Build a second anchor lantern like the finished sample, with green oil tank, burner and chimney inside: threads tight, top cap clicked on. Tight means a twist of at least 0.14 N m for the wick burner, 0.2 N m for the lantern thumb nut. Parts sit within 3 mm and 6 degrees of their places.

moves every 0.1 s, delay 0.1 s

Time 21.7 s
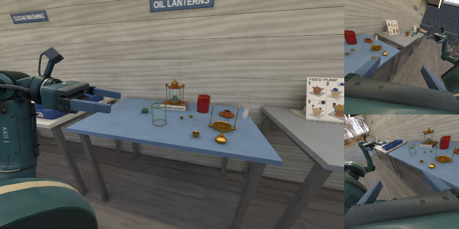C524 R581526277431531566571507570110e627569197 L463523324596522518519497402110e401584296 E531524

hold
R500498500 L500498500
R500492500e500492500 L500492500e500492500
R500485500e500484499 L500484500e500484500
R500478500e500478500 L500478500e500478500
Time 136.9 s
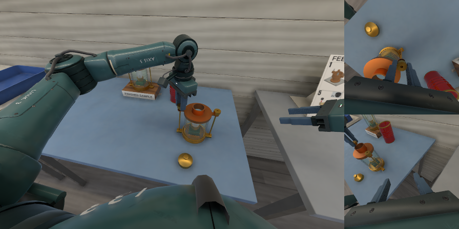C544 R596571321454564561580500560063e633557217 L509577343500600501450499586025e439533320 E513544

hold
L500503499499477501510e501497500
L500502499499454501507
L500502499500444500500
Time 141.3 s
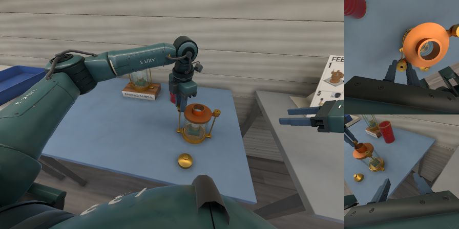C544 R596571321454564561580500560063e632557217 L509578343499600501543501410025e439533320 E513544

L500500500499556499500
L500500500499556500500
L500500500499556500500
L500500500499556500500
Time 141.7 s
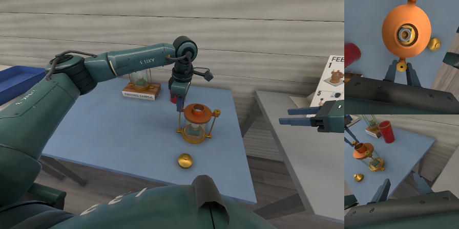C544 R596571321454564561580500560063e632557217 L509578343500600501463501407025e438533320 E513544

L500500499499556500500
L500500499499556500500
L500500499499556500500
L500500499499556500500
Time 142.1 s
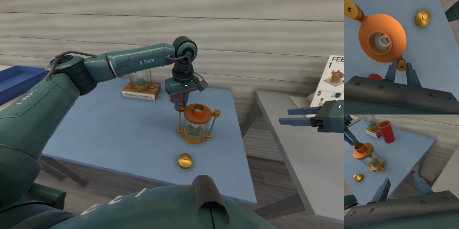C544 R596571321454564561580500560063e632557217 L509578343500600501407500463025e438534320 E513544

L500500499499556500500
L500500499499556500500
L500500499499556500500
L500500499499557500500
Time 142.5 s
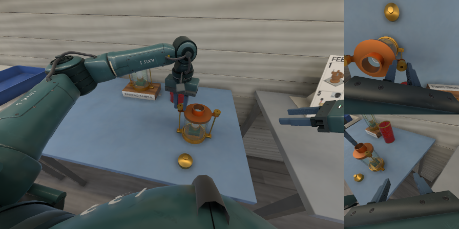C544 R596571321454564561580500560063e632557217 L509578343500600501410500543025e438534320 E513544

L500500499499553500500
L500500500499533500500
L500500500500513500500
hold
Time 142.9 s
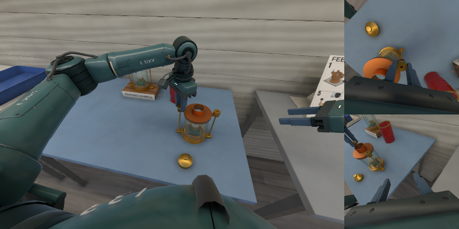C544 R596571321454564561580500560063e632557217 L509578343500600500450500586025e439534320 E513544

hold
L500500500500477500510
L500500500500454500507e500497500
L500500500500444500500
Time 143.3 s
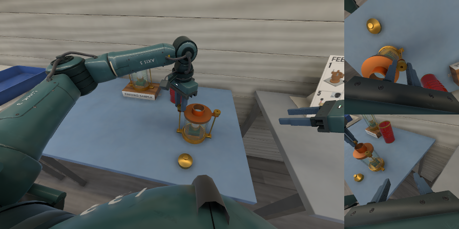C544 R596571321454564561580500560063e632558217 L509578343500600500433500574030e439534320 E513544

L500499500500444501500
L500500500500444500500
L500500500501444500500
L499500500501444500500
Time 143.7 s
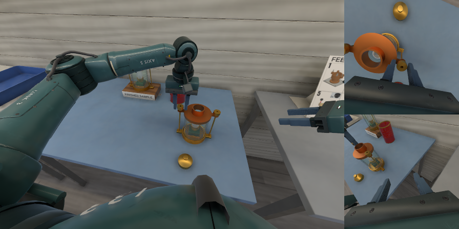C544 R596572321454564561580500560063e632558217 L509579343500600500400500502032e439534320 E513544

L500500500500444500500
L500500500500444500500
L500500500500444500500
L500500500500444500500
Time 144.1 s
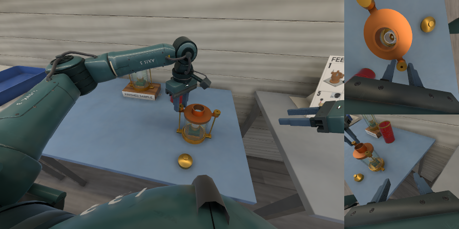C544 R596572321454564561580500560063e632558217 L509579343500600500430500428032e438534320 E513544

L500500500500444500500
Re500501500 L500500500500444501500e500496500
L500500500501444501500
L500500500501444500500
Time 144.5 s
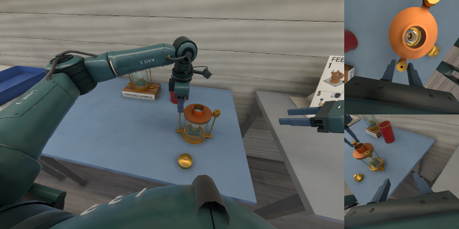C544 R596572321454564561580500560063e632557217 L509579343500600500505500400032e439533320 E513544

L500500500501444500500
L500500500500444500500
L500500500500444500500
L500500500500444500500
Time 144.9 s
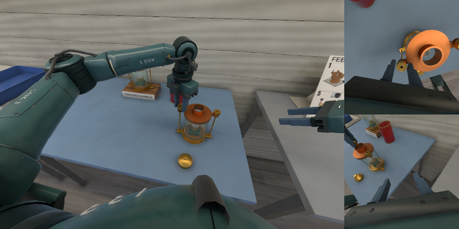C544 R596571321454564561580500560063e632558217 L509579343500600500576500435032e438533320 E513544

L500500500501444501500
L500500500501444501500
L500500500501444500500
L500500500500444500500
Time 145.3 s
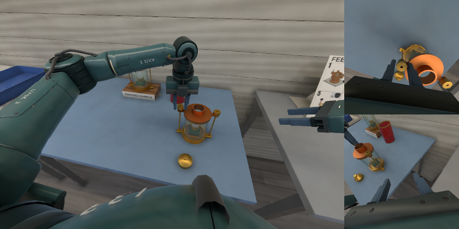C544 R596571321454564561580500560063e632558217 L509579343500600501599500511032e438533320 E513544

L500500500500444500500
L500500500500444500500
L500500500500444500500
L500500500500444500500
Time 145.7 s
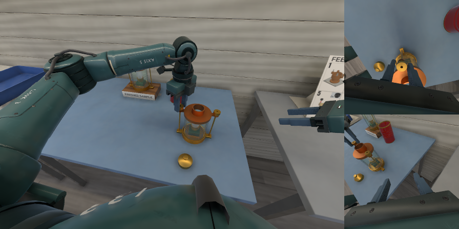C544 R596571321454564561580500560063e632558217 L509579343500600500560500580032e438533320 E513544

L500500500500451501486e501496500
L500500500500489501500
L500500500500530500500
L500500500500552499500
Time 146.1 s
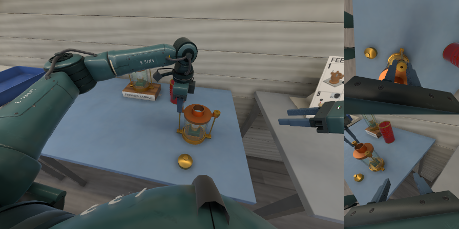C544 R596572321454564561580500560063e632558216 L509579343499600500525500597025e439533320 E513544

L500500500500556499500
L500500500500556500492
L500500500499556500500
L500500500499557500500
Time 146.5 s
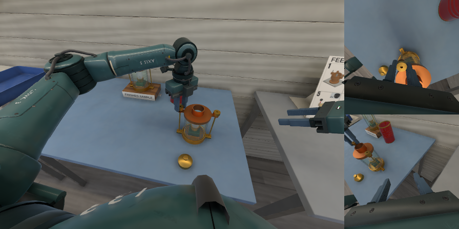C544 R596572321454564561580500560063e632558216 L509579343500600501587500549025e438533320 E513544

L500500500500557500500
L500500499500556500500
L500500499499556500500
L500500499499556500500
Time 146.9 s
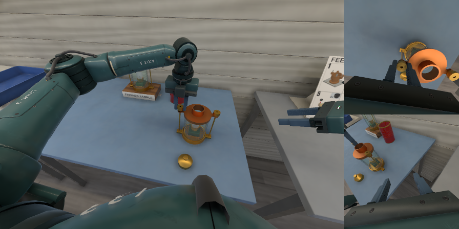C544 R596572321454564561580500560063e632558216 L509579343500600501595500469025e438533320 E513544

L500500500499556500500
L500500500499556500500
L500500500499556500500
L500500500499556499500
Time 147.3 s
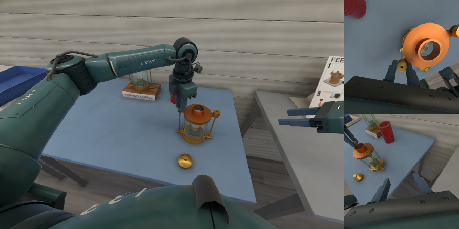C544 R596572321454564561580500560063e632558216 L509579343499600501543501410025e439534320 E513544

L500500500499556499500
L500500500499556500500
L500500500499556500500
L500500500499556500500
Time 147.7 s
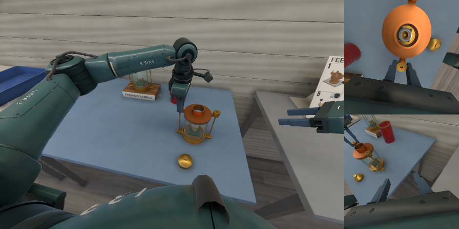C544 R596572321454564561580500560063e632558216 L509579343500600501463501407025e438534320 E513544

L500500500499556500500
L500500500499557500500
L500500500499556500500
L500500500499556500500
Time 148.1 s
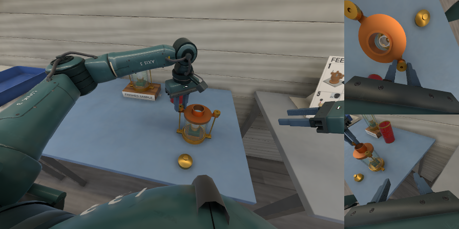C544 R596572321454564561580500560063e632558216 L509579343500600501407500464025e438534320 E513544

L500500500499556500500
L500500500499556500500
L500500500500556500500
L500500500500556500500
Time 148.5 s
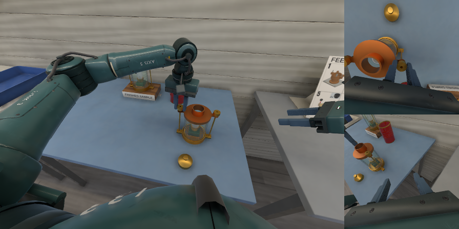C544 R596572321454564561580500560063e632558216 L509579343500600500410500543025e438534320 E513544

L500500500500553500500
L500499500500534500500
hold
hold
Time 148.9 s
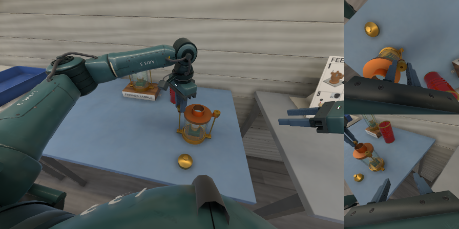C544 R596572321454564561580500560063e632558216 L509579343500600501450499587025e438534320 E513544

hold
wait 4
L500498500500478500510
L500498500500455500507
L500499500500445500500
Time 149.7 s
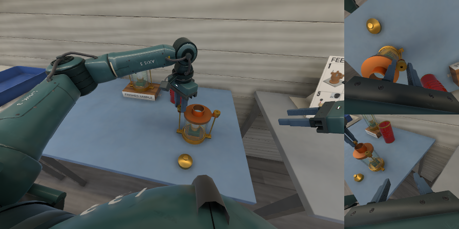C544 R596572321454564561580500560063e632558216 L509579343500600501433499574032e438534320 E513544

L500501500500444500500
L500501500500444500500
L500500500500444500500
L500500500500444500500
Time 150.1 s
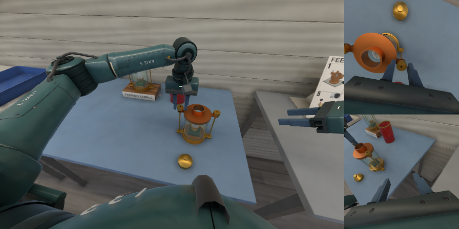C544 R596572321454564561580500560063e632558216 L509579343500600500400500502032e438534320 E513544

L500500500500444500500
Re501500500 L500500500500444501500e500496500
L500500500501444501500
L500500500501444500500
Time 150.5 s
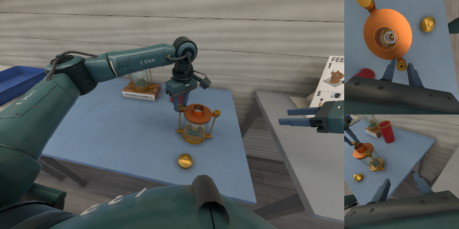C544 R596572321454564561580500560063e633557216 L509578343500600500430500428032e439533320 E513544

L500500500501444500500
L500500500500444500500
L500500500500444500500
L500500500500444500500
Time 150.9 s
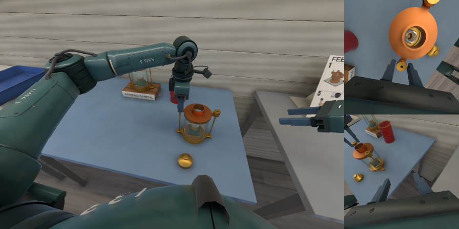C544 R596571321454564561580500560063e633557216 L509578343500600500504500400032e439533320 E513544

L500500500501444500500
L500500500501444500500
L500500500500444501500
L500500500500444500500
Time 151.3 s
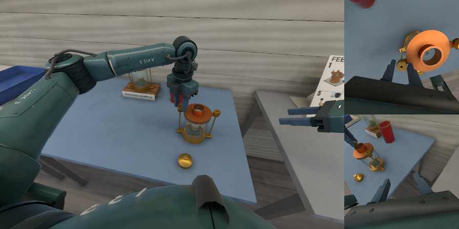C544 R596571321454564561580500560063e633557216 L509578343500600501576500435032e438533320 E513544

L500500500501444500500
L500500500501443500500
L500500500500444500500
L500500500500444500500
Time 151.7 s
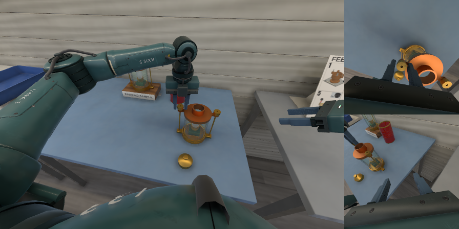C544 R596571321454564561580500560063e633557216 L509578343500600501599500512032e438533320 E513544

L500500500500444501500e502495500
L500500500500444501500
L500500500500444500500
L500500500500444500500
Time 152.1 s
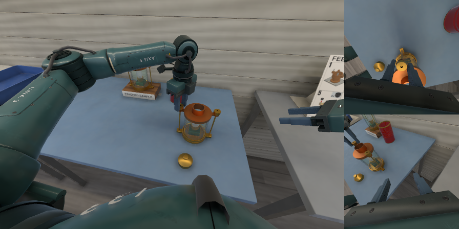C544 R596571321454564561580500560063e633557217 L509578343500600500560500580032e439531320 E513544

L500500500500451500487
L500500500500489500500
L500500500500531500500
L500500500500552500500
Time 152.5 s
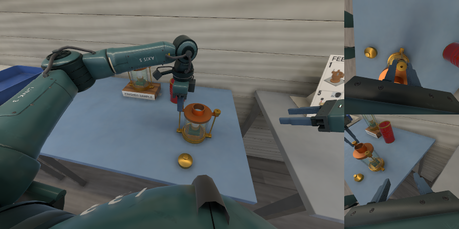C544 R596571321454564561580500560063e633557217 L509578343500600500525500597025e438531320 E513544

L500500500500556500500
L500500500500556500492
L500500500499556500500
L500500500499556500500
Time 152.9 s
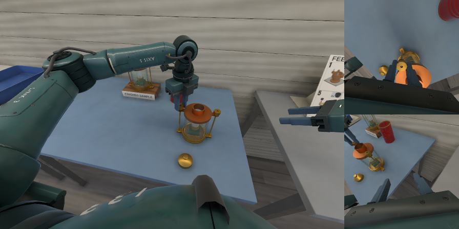C544 R596571321454564561580500560063e633557217 L509578343500600501587500549025e438532320 E513544

L500500500499556500500
L500500500500556500500
L500500500499557500500
L500500500499557500500
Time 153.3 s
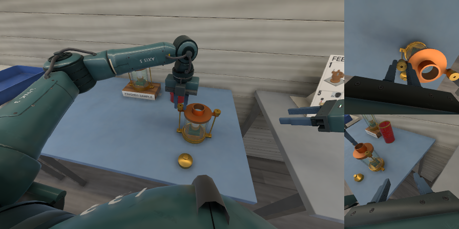C544 R596571321454564561580500560063e633557217 L509578343500600501595501470025e439532320 E513544

L500500500499556499500
L500500500500556499500
L500500500500556499500
L500500500499556500500
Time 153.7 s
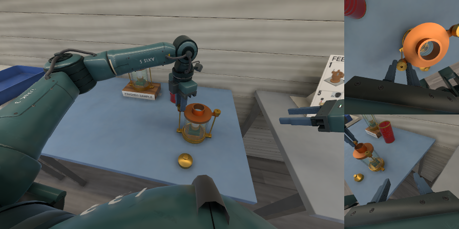C544 R596571321454564561580500560063e633557217 L509578343500600501542501409025e438533320 E513544

L500500500499556500500
L500500500499556500500
L500500500499556500500
L500500500499556500500
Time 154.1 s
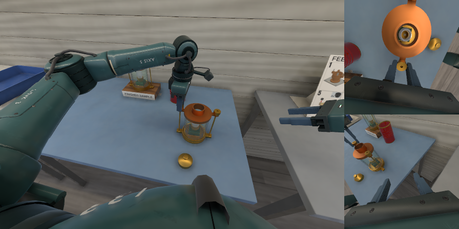C544 R596571321454564561580500560063e633557217 L509578343500600501463501407025e439533320 E513544

L500500499499556500500
L500500499499556500500
L500500499499556500500
L500500499499556500500
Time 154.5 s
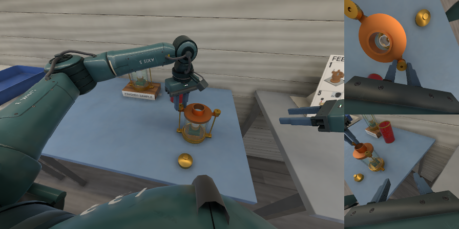C544 R596571321454564561580500560063e633557217 L509578343500600501407501463025e438533320 E513544

L500500499499557500500
L500500499499557501500
L500500499499556501500
L500500499499556501500
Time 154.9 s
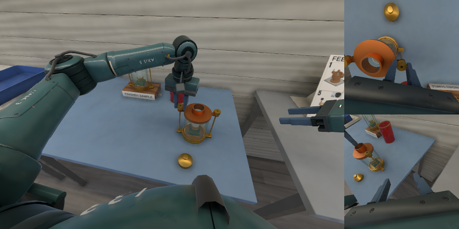C544 R596571321454564561580500560063e633557217 L509578343500600501410500543025e438534320 E513544

L500500499499552500500
L500500499499533500500
L500500500499513500500
hold
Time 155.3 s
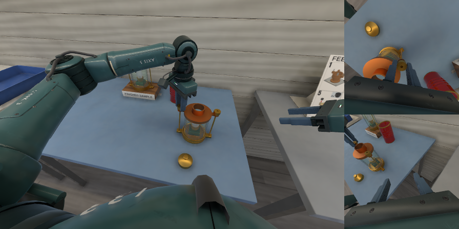C544 R596571321454564561580500560063e633557217 L509578343500600501450499586025e439534320 E513544

L500500500500500500500
hold
L500500500500496500510e500497500
L500500500500477500507e500495500
L500500500500456500500
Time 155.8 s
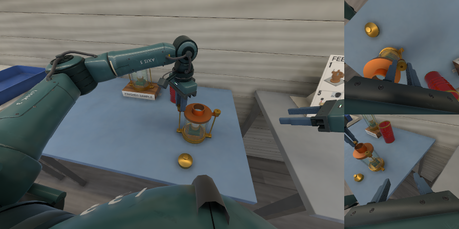C544 R596571321454564561580500560063e633557217 L509578343500600500449500586027e439533320 E513544

L500499500500446500500
L500499500501444500500
L500500500501444501500
L500500500500444500500
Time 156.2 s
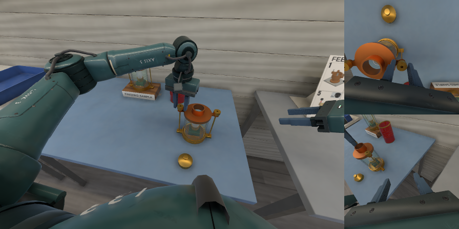C544 R596571321454564561580500560063e633557216 L509578343500600500405500532032e438533320 E513544

L500500500500444500500
L499500500500444500500
L500500500501444500500
L500500500501444500500
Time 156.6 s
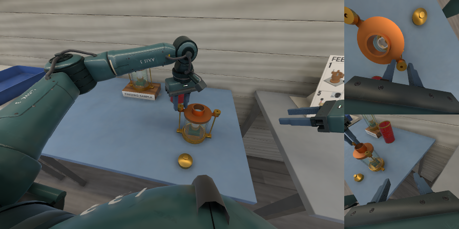C544 R596571321454564561580500560063e633557216 L509578343500600500412500453032e438533320 E513544

L500500500500444500500
L500500500500444500500
L500500500500444500500
L500500500500444501500
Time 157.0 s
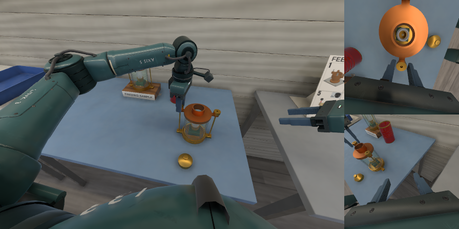C544 R596571321454564561580500560063e633557216 L509578343500600500475500403032e438533320 E513544

L500500500500444501500
L500500500501444500500
L500500500501444500500
L500499500501444500500
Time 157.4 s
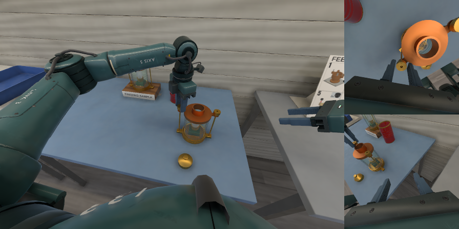C544 R596571321454564561580500560063e633557216 L509578343500600500553500415032e438533320 E513544

L500500500500444500500
L500500500500444500500
L500500500500444500500
L500500500500444501500
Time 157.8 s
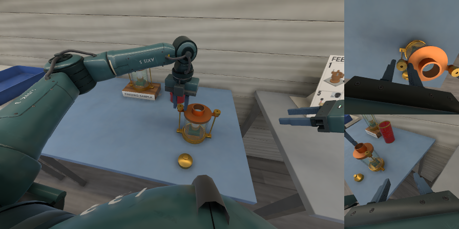C544 R596571321454564561580500560063e633557217 L509578343500600500598500481032e438533320 E513544

L500500500500444501500e501497500
L500500500501444501500
L500500500501444500500
L500500500500444500500
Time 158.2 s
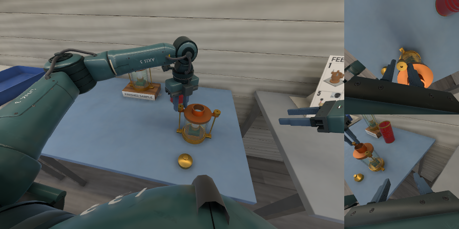C544 R596572321454564561580500560063e633557216 L509579343499600500581500559032e439532320 E513544

L500500500500444500500
L500500500500451500486
L500500500500489500500
L500500500500531500500
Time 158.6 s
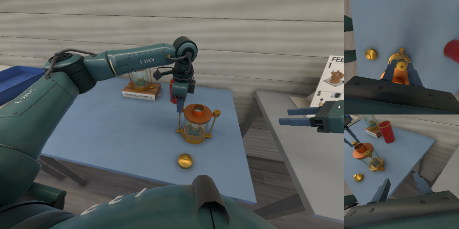C544 R596572321454564561580500560063e633557216 L509579343500600500516500599027e438532320 E513544

L500500500500552500500
L500500500499556500500
L500500500499556500492
L500500500500556500500
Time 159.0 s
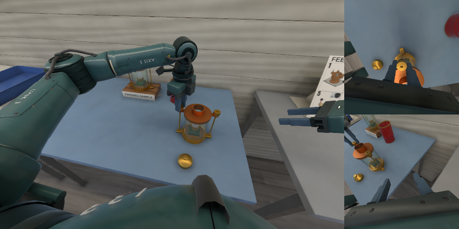C544 R596572321454564561580500560063e633557216 L509579343500600500569500573025e439533320 E513544

L500500500500556500500
L500500500499556500500
L500500500499557500500
L500500500499556500500
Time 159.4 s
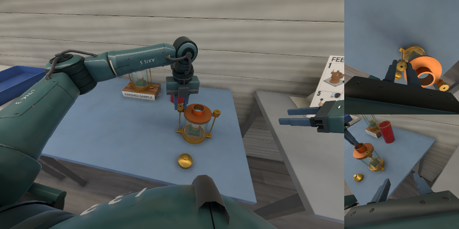C544 R596572321454564561580500560063e633557216 L509579343500600500600500500025e439533320 E513544

L500500500500556499500
L500500500500556499500
L500500500499556500500
L500500500499556500500
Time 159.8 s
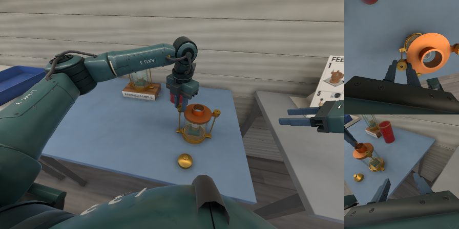C544 R596572321454564561580500560063e633557216 L509579343500600501568501427025e438533320 E513544

L500500500499556500500
L500500500499556499500
L500500500499556499500
L500500500499557500500
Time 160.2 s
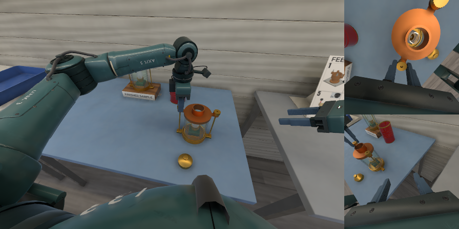C544 R596572321454564561580500560063e633557216 L509579343500600501493501400025e439534320 E513544

L500500500499556500500
L500500500499556500500
L500500500499556500500
L500500500499556500500
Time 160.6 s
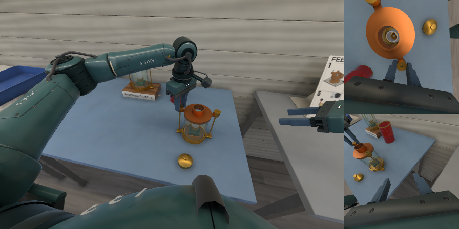C544 R596572321454564561580500560063e633557216 L509579343500600501422500437025e438534320 E513544

L500500500499556500500
L500500499499556500500
L500500499500556500500
L500500500500556500500
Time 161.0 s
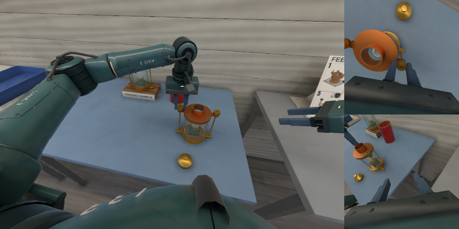C544 R596572321454564561580500560063e633557216 L509579343500600500401500514025e438534320 E513544

L500500500499557500500
L500500500499553500500
L500500500500533500500
L500500500500513500500
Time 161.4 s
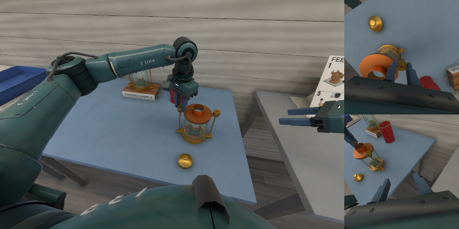C544 R596572321454564561580500560063e633557216 L509579343500600500441500581025e439534320 E513544

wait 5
L500501500
hold
hold
L500501500500477500510
